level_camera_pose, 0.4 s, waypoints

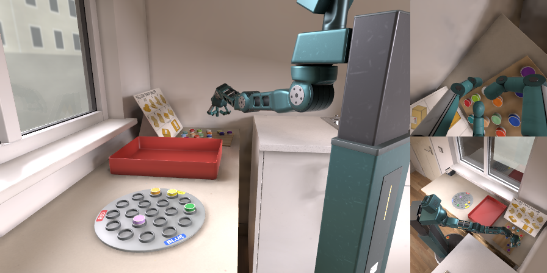R 73 305 1542, -6 86 51, 10 52 -85, 10, tips 0 0 152, 17 10 112, -17 10 112. Base. Camera 1239, 0 27 96, 100 1 0
R518576636494586551510552415010t500500500i500500500m500500500 B500500500

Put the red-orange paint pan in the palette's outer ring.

R518588636494586551510552415011
